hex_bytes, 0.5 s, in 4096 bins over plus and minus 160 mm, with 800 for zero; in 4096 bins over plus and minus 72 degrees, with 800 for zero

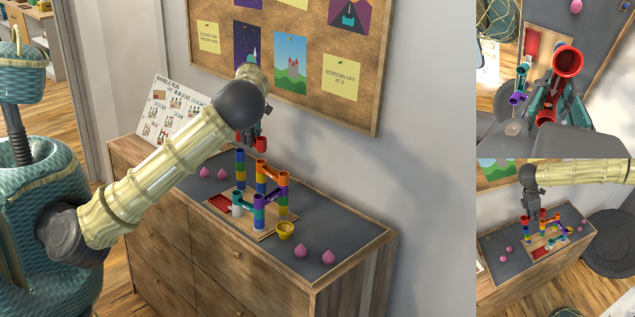R 22 770 1492, 1 100 0, 76 0 65, 22. Base. Camera 1026, -1 49 87, 100 3 0

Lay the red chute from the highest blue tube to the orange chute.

81D7D7A09800800800FFC800800800
